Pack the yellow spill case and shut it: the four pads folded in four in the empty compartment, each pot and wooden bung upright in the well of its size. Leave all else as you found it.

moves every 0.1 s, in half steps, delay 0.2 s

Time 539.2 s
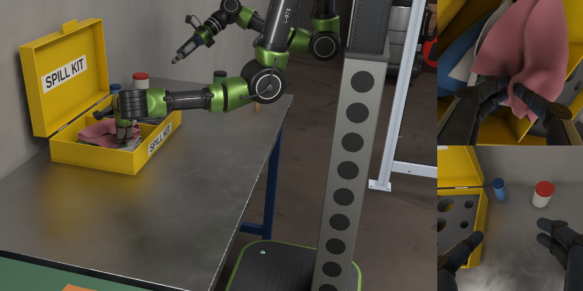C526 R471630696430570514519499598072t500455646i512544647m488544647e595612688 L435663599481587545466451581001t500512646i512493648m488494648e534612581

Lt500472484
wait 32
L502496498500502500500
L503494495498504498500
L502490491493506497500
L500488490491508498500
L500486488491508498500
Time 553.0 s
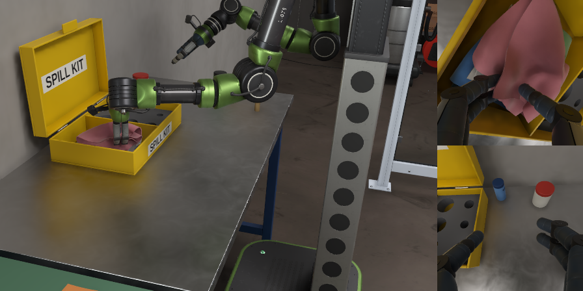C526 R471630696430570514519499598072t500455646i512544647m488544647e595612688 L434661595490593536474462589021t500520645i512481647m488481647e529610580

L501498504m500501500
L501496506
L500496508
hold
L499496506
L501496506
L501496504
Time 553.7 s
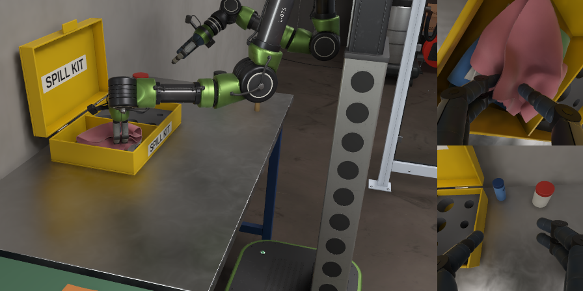C526 R471630696430570514519499598072t500455646i512544647m488544647e595612688 L434661596490593536474462589020t500519645i512482647m488482647e529610580

hold
hold
L502494502
L502492502
L502490502
L502490502
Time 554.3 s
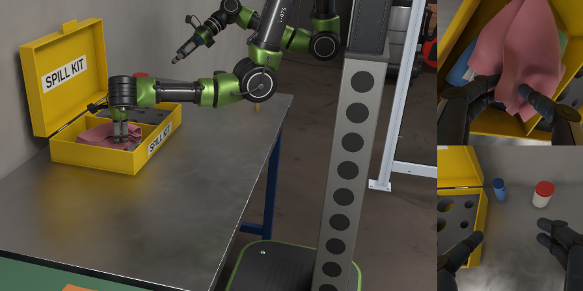C526 R471630696430570514519499598072t500455646i512544647m488544647e595612688 L434660597489593536474462589020t500519645i512482647m488482647e529610580

L502490500
L502490500
hold
hold
hold
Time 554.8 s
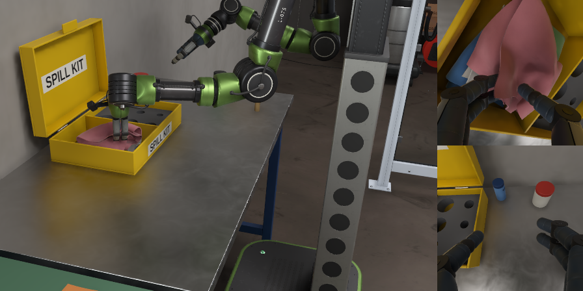C526 R471630696430570514519499598072t500455646i512544647m488544647e595612688 L434659597490593536474462589020t500519645i512482647m488482647e529610580

hold
L502496500t500495500i500505500m500505500
L504496497
L503494495t500495500i500505500m500505500
L505496493t500495500i500505500m500505500
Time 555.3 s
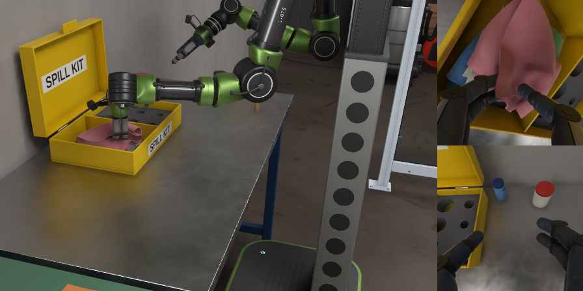C526 R471630696430570514519499598072t500455646i512544647m488544647e595612688 L434658596489593536474462589014t500516646i512484647m488485647e529610580

L505496493t500495500i500505500m500505500
L505498493t500495500i500505500m500505500
L505498493t500495500i500505500m500506500
Lt500495500i500505500m500506500
L503498495t500495500i500506500m500506500
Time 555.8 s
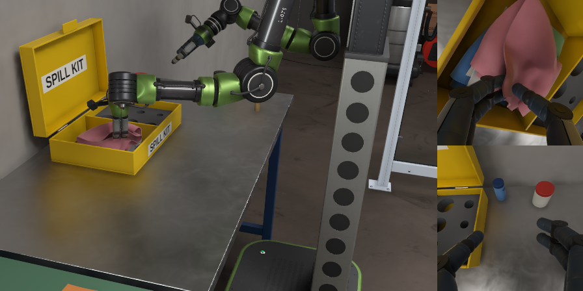C526 R471630696430570514519499598072t500455646i512544647m488544647e595612688 L435658595489593536474462589001t500509646i512491647m488491647e529610580

Lt500494499i500506499m500507499
Lt500498499i500507499m500507499
Lt500494498i500505498m500505498
Lt500490495i500508496m500508496
Lt500485493i500510495m500511494
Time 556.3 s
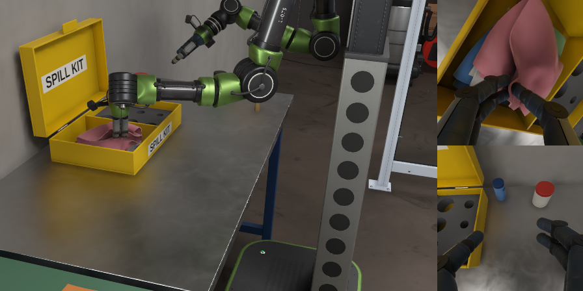C526 R471630696430570514519499598072t500455646i512544647m488544647e595612688 L435658594489593536474462589000t500509647i512493648m488494648e529610580

Lt500485493i500511495
Lm500511495
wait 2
L499498496
L498498492
L496498489
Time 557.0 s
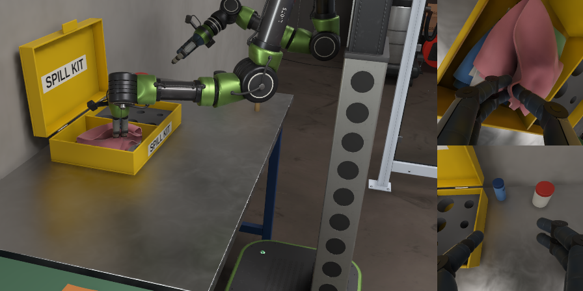C526 R471630696430570514519499598072t500455646i512544647m488544647e595612688 L434658594490593536474462589000t500507646i512494647m488495647e529610580

L495498487
L495498487
L495498487
hold
hold
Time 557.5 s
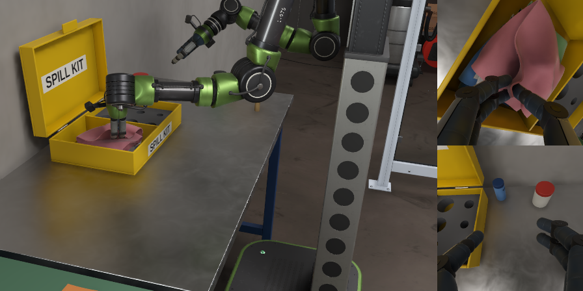C526 R471630696430570514519499598072t500455646i512544647m488544647e595612688 L433658591490593536474462589000t500507646i512494647m488495647e527610579

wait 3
L500500498
L499500494500502500500
L498500490498504500500
L498498488498506500500
L495498487498506498500
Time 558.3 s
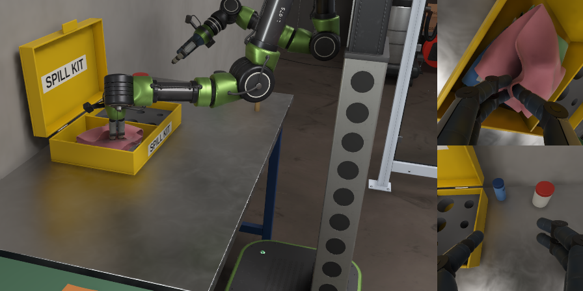C526 R471630696430570514519499598072t500455646i512544647m488544647e595612688 L433658590490593536474462589000t500507646i512494647m488495647e526610578

L495500487498506498500
L495500485496506499500
L495500487
L498498488498504500500
L498498490498504500500
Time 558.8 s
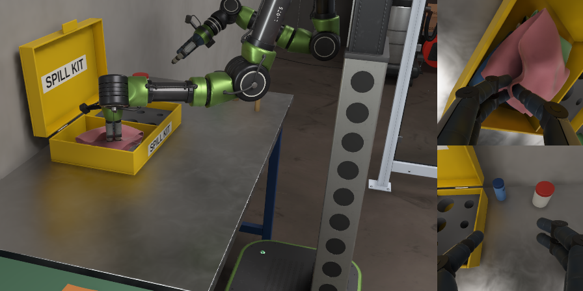C526 R471630696430570514519499598072t500455646i512544647m488544647e595612688 L431658587492593535478465591000t500507646i512494647m488495647e522609577

hold
hold
hold
hold
hold
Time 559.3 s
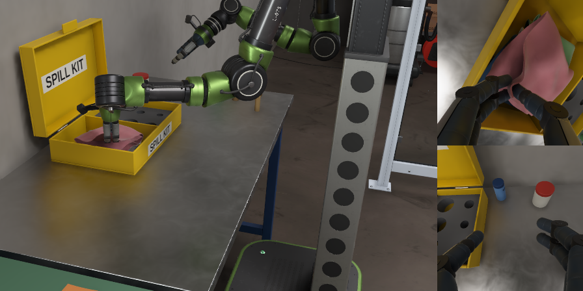C526 R471630696430570514519499598072t500455646i512544647m488544647e595612688 L431658586492594534480465592000t500507646i512494647m488495647e521608576

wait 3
L502502502496502499500
L502504502491502498500
L500508502487502497500
L500510502483502497500
L500512500481504496500
L500512500479504496500
L500510500481504498500
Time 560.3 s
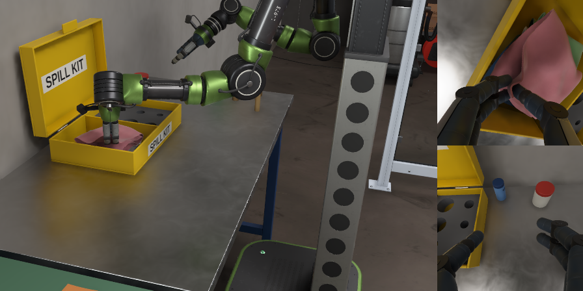C526 R471630696430570514519499598072t500455646i512544647m488544647e595612688 L431661586496597524481476595000t500507646i512494647m488495647e520608577

L502508500485502497500
hold
hold
hold
hold
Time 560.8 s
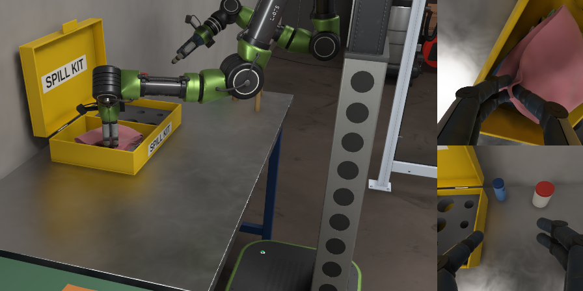C526 R471630696430570514519499598072t500455646i512544647m488544647e595612688 L431662585498599516482484597000t500507646i512494647m488495647e520608578

hold
Lt500491495i500507496m500507496
Lt500502498i500497498m500496498
Lt500512499i500487499m500486499
Lt500515500i500485500m500485500
Li500484501m500486501
Li500483502m500493500
Lt500502500i500483502
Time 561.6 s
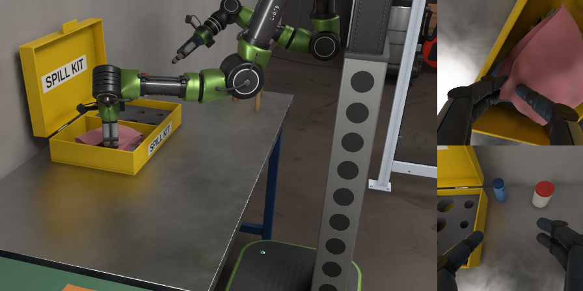C526 R471630696430570514519500598072t500455646i512544647m488544647e595612688 L431662586497599516482484597018t500520645i512489644m488481647e520608578

L501502496500500500500i500483503
Li500484503
L503506495i500485503
L503506493i500485503
Li500484503
L502506491
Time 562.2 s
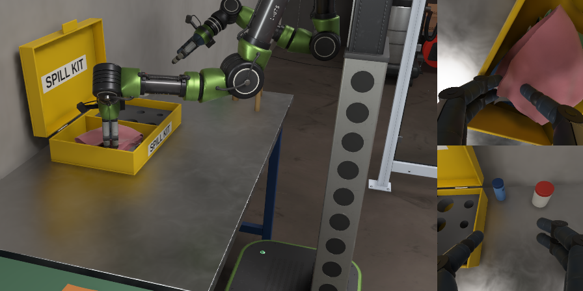C526 R471630696430570514519500598072t500455646i512544647m488544647e595612688 L430661586497599515482484597024t500522645i512482645m488479646e520608578

L504506491i500483504
L504506489i500482504
Li500481504
hold
Li500480504
Li500479504
Li500478504
hold
Li500477503
L502504489i500477503
L502500489i500476503
L501494487
L501484487i500476503
L501478487
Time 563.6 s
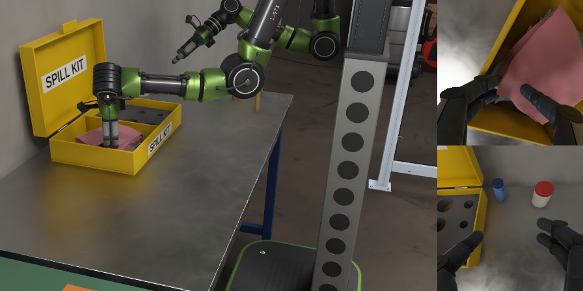C526 R471630696430570514519500598072t500455646i512544647m488544647e595612688 L431661586497599515482484597025t500522645i512481647m488479646e520608578

L502472489
L504468491500500502500
L504458491500502508500i500485501
L509454494499506515500i500502499
L514446497497510525500i500516498
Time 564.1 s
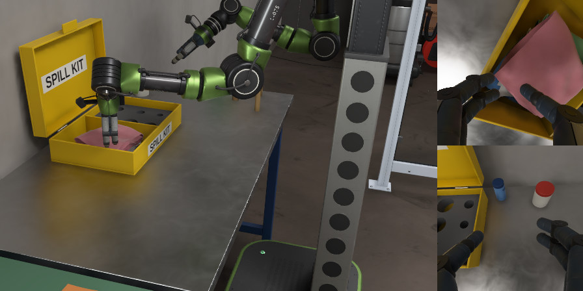C526 R471630696430570514519499598072t500455646i512544647m488544647e595612688 L431656584496599516482484597035t500522645i512462649m488479646e520608578

L518442500497512533500i500518498
L523440503496514538500i500513498
L526442505496514540500
L530444506496514540500
L532448508496514540500
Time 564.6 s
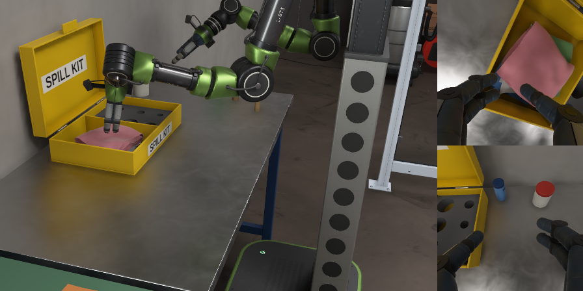C526 R471630696430570514519499598072t500455646i512544647m488544647e595612688 L433644583478596515493483598027t500522645i512477647m488479646e530611580

L535454509496514540500i500501500
L537458511496514540500
L542464514496514540500
L542470516496514538500
L540478514496512531500
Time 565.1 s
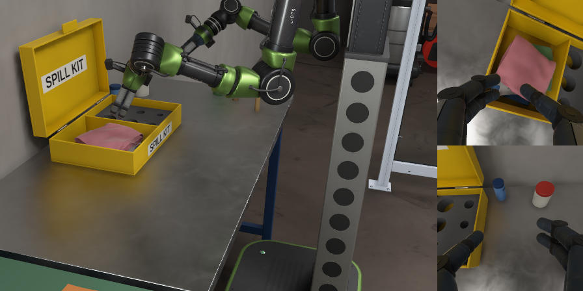C526 R471630696430570514519499598072t500455646i512544647m488544647e595612688 L439634585453587516507486599026t500522645i512479647m488479646e545613584

L531484512497508523500
L520490506499504515500
L509496504
hold
hold
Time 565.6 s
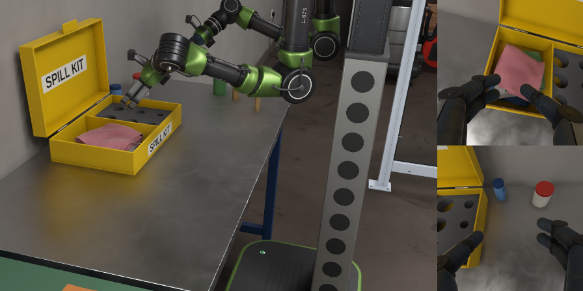C526 R471630696430570514519500598072t500455646i512544647m488544647e595612688 L445630588438577517516491598026t500522645i512479647m488479646e555613587

hold
R496498509497504496500t500498500i500502500m500502500
R486498519492510491500t500494500i500506500m500507500
R472500532487518484500i500506500m500506500
R461502541483524479500
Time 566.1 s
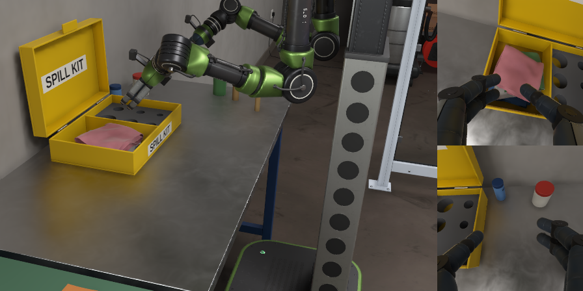C526 R470630697432572514521501598076t500453646i512546647m488546647e593612688 L445630588438577518516490598026t500522645i512479647m488479646e555613587

R455504548481528477500
R453506551481530475500
R453508551481530475500
R453508551481532475500
R453512551481532475500
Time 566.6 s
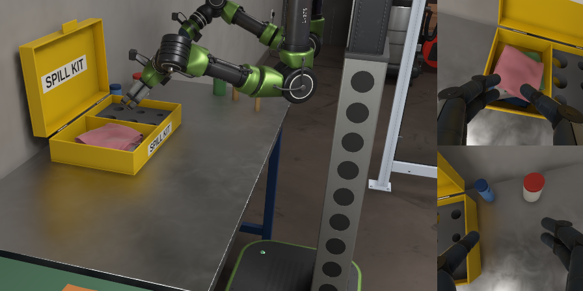C526 R461632706447584515540508591084t500449646i512550647m488550647e577613692 L445630588438577518516490598026t500522645i512479647m488479646e555613587

R451514551481530475500
R451518551481530475500
R451518551481530475500
R451520549481530475500
R451520551481530475500
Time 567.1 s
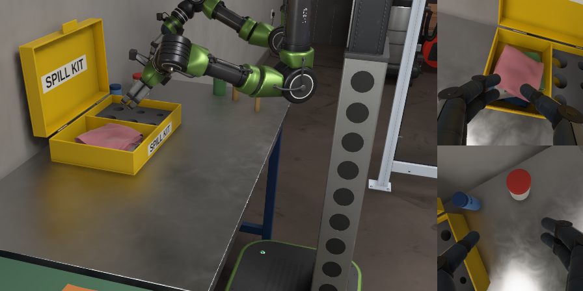C526 R450636718469594511563512577084t500449646i512550647m488550647e559610698 L445630588438577518516490598026t500522645i512479647m488479646e555613587

R449526551483530475500
R446534554485532475500
R442546555486532474500
R442556555488530474500
R451554547491526477500
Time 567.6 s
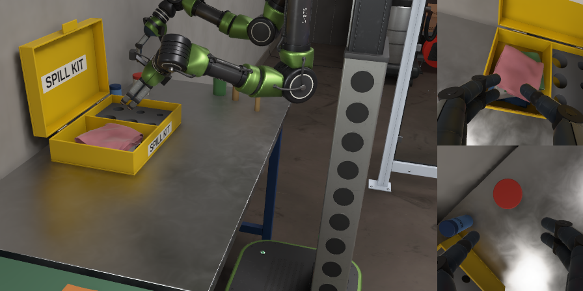C526 R439643729489599504580506560084t500449646i512550647m488550647e541603706 L445630588438577518516490598026t500522645i512479647m488479646e556613587

R463544536494520481500
R478526521496512489500
hold
R498502502500502500500
hold
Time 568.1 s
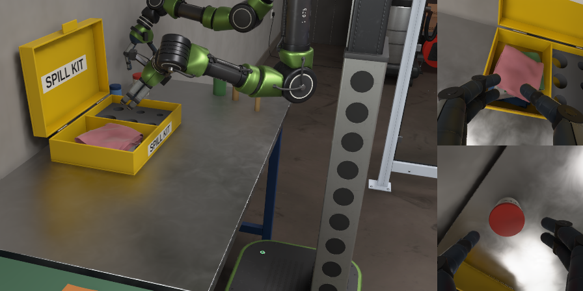C526 R433651735500600500586500550084t500449646i512550647m488550647e529595712 L445630588438577518516490598026t500522645i512479647m488479646e556613587

hold
hold
R500508500t500505500i500495500m500495500
R498516500
R496528501
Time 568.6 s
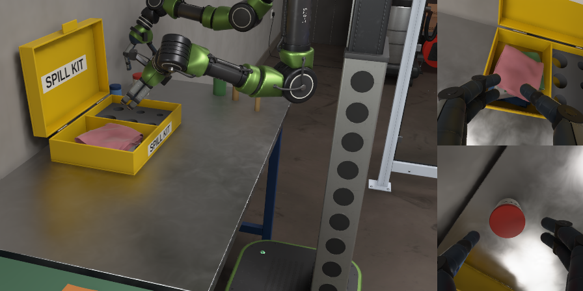C526 R433652735500600501587500550080t500451646i512548647m488548647e529595712 L445630588438577518516490598026t500522645i512479647m488479646e556613587

R496536499t500506500i500496500m500495500
R496544499t500501500i500499500m500499500
R498544500
R500538500
R502530500
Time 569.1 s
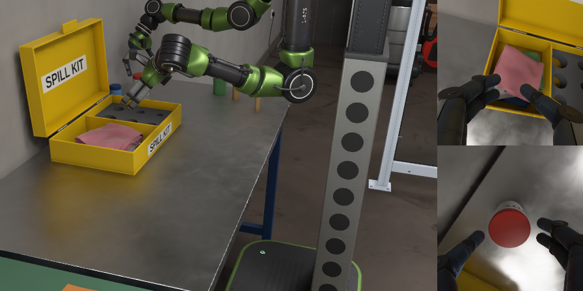C526 R431659735500600500587500550072t500455646i512544647m488544647e527594712 L445630588438577518516490598026t500522645i512479647m488479646e556613587

hold
R502508500
hold
hold
hold
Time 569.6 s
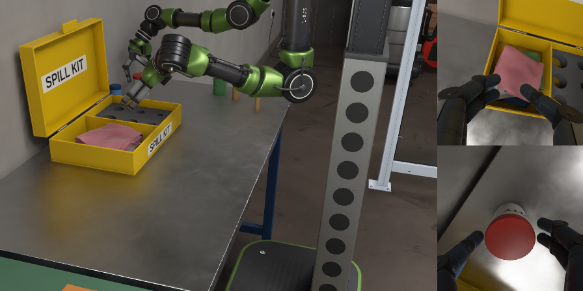C526 R431663735500600501587500550073t500454646i512544647m488544647e526593712 L445630588438577518516490598026t500522645i512479647m488479646e556613587

Rt500505500i500495500m500495500
hold
Rt500505500
Rt500505500i500495500m500495500
Rt500505500i500495500m500495500
Rt500505500i500495500m500495500
Rt500500499i500495500m500495500
Rt500501500i500499500m500499500
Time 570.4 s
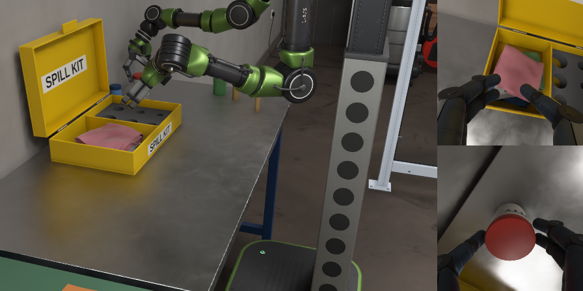C526 R431663735500600501587500550058t500461645i512536647m488536647e526593712 L445630588438577518516490598026t500522645i512479647m488479646e556613587

Rt500507499i500495499m500495499
Rt500515497i500491498m500491498
Rt500520496i500487498m500487498
Ri500487498m500487498
Ri500486497m500485497
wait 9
R504496499
hold
hold
hold
R502488500
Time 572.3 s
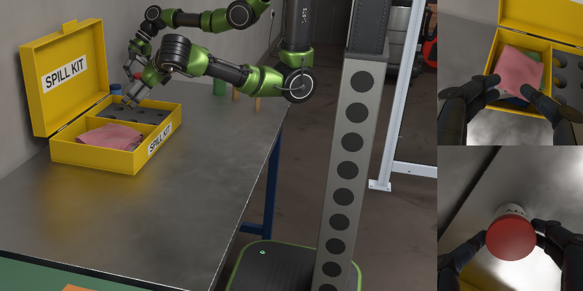C526 R432663735500600501587500550054t500464645i512535646m488535646e527594712 L445630588438577518516490598026t500522645i512479647m488479646e556613587

R504478499
R504464499
R508454498
R509444494
R514436487
R516430468
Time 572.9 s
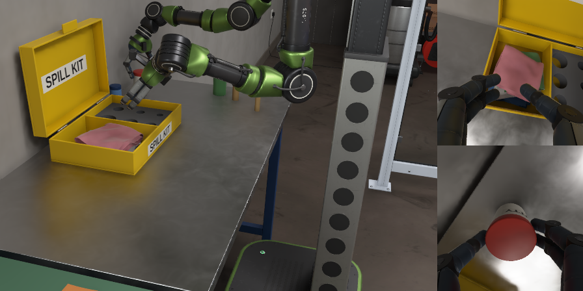C526 R432658735500600501587500550054t500464645i512535646m488535646e528595712 L445630588438577518516490598026t500522645i512479647m488479646e556613587

R516428450
R517432433
R516442421
R510456410
R504470403
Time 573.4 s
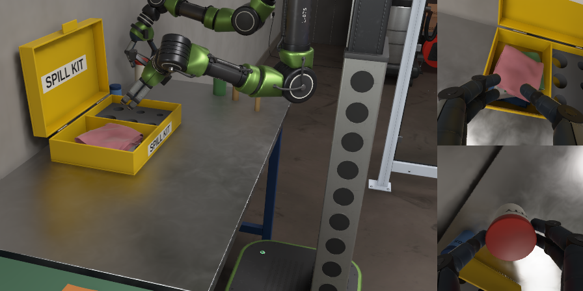C526 R435644726499600501587500550054t500464645i512535646m488535646e532599707 L445630588438577518516490598026t500522645i512479647m488479646e556613587

R497480396498498500500
R492488391
R485492389
R481492390500498500500
R477494388
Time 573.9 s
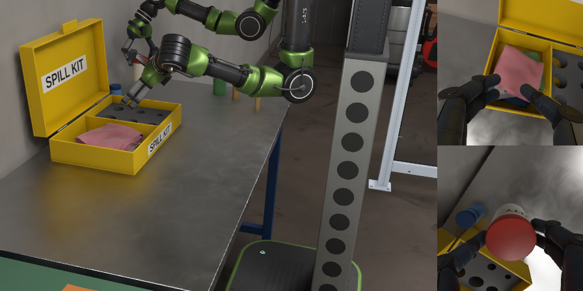C526 R434639706500600500586500551054t500464645i512535646m488535646e533600699 L445630588438577518516490598026t500522645i512479647m488479646e556613587

R475494391
R473496391
R471496392
R472496394498498500500
R473496397
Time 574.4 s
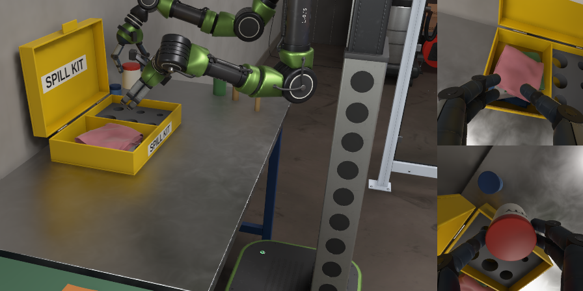C526 R429639683500600501586500551054t500464645i512535646m488535646e529598691 L445630588438577518516490598026t500522645i512479647m488479646e556613587

R471498402
R472500406500498502500
R471502408500498502500
R471504408
R472510412500498500500
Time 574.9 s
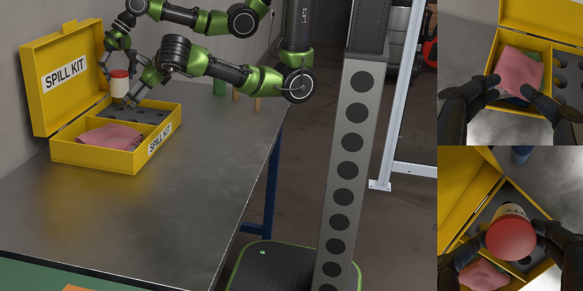C526 R421640660500600500585500552054t500464645i512535646m488535646e522592682 L445630588438577518516490598026t500522645i512479647m488479646e556613587

R474516422
R480524443
R487530466
R495532485
R499534494
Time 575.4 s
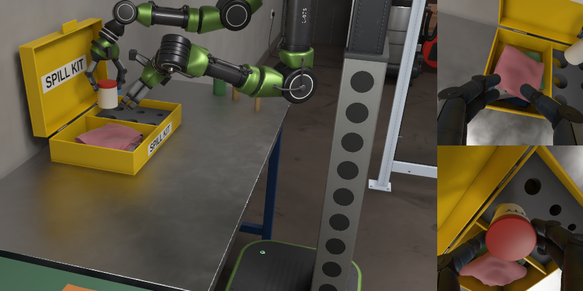C526 R415644645500600501585499553054t500464645i512535646m488535646e515585675 L445630587438577518516490598026t500522645i512479647m488479646e556613587

R502528498
R502522498
hold
hold
hold
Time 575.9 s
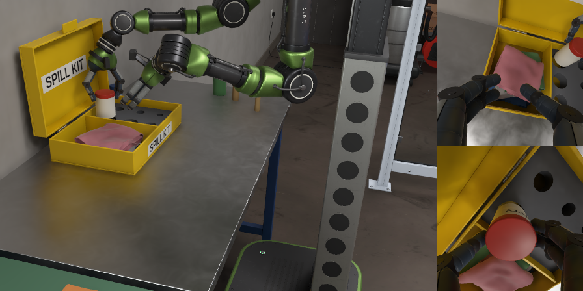C526 R415650644500600500585500553054t500464645i512535646m488535646e513583674 L445630588438577518516490598026t500522645i512479647m488479646e556613587

hold
hold
hold
R503498504
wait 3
R503498504
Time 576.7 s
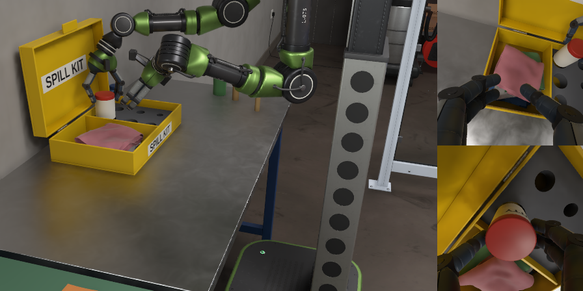C526 R415651644500600500585500553054t500464645i512535646m488535646e513583674 L445630587438577518516490598026t500522645i512479647m488479646e556613587

R505500503
R505502503
R505506503
R502508502
R502510502
R502510502
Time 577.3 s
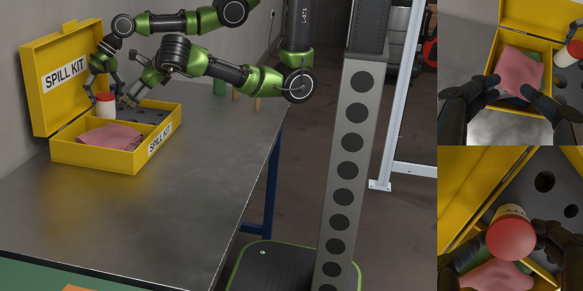C526 R415653644500600500585500553054t500464645i512535646m488535646e513583674 L445630587438577518516490598026t500522645i512479647m488479646e556613587

R502510502
R502506502
hold
hold
hold
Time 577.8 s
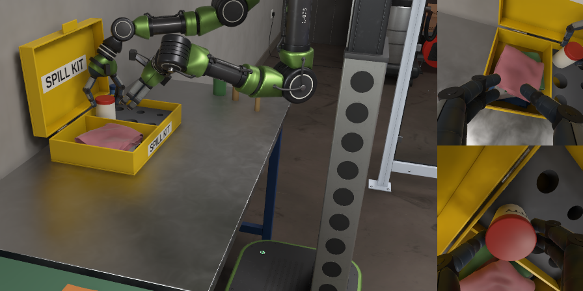C526 R415655644500600500585500553054t500464645i512535646m488535646e513583674 L445630587438577518516490598026t500522645i512479647m488479646e556613587

R504500501
R504504501
R504510501
R502512502
R502514502
R502516502
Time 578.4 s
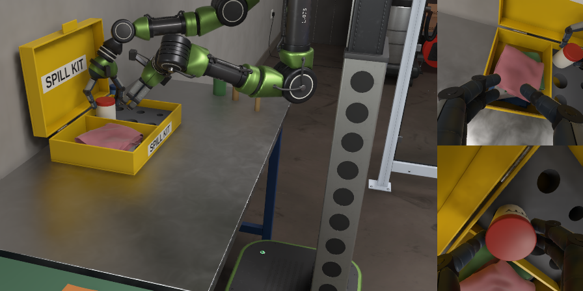C526 R415657644500600500585500553054t500464645i512535646m488535646e512582674 L445630587438577518516490598026t500522645i512479647m488479646e556613587

R502516502
R502516502
R502514502
R504510501
hold
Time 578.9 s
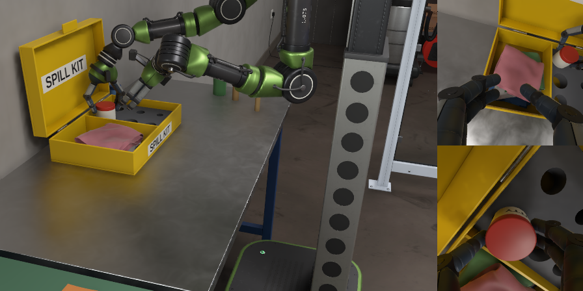C526 R415661644500600500585500553054t500464645i512535646m488535646e511580674 L445630587438577518516490598026t500522645i512479647m488479646e556613587

R502500502
hold
hold
hold
R504498501
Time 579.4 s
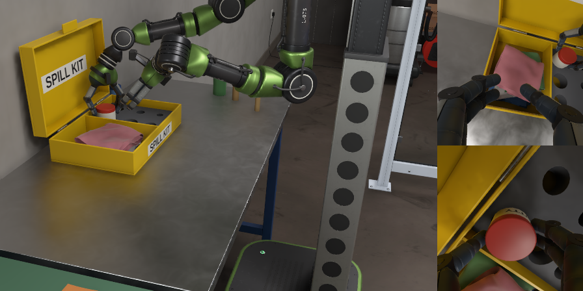C526 R415662644500600500585500553054t500464645i512535646m488535646e510580674 L445630587438577518516490598026t500522645i512479647m488479646e556613587

hold
R504500501
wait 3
Rt500509499i500493499m500492499
Rt500501500i500500501m500500501
Rt500498500i500501500m500502500
Rt500497500i500503500m500503500
Rt500497500i500504500m500504500
Rt500495500i500506500m500505500
R502498502
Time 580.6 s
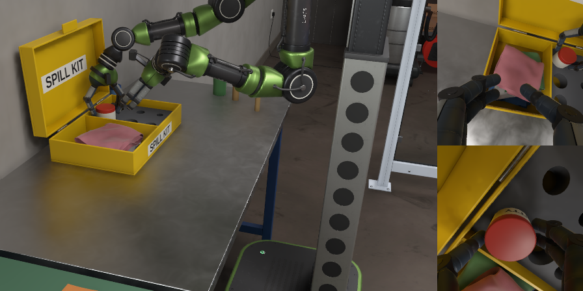C526 R415662644500600500585500553062t500460645i512539647m488539647e510580674 L445630587438577518516490598026t500522645i512479647m488479646e556613587

Ri500503500
hold
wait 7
R502490502
R502482502
R504472501
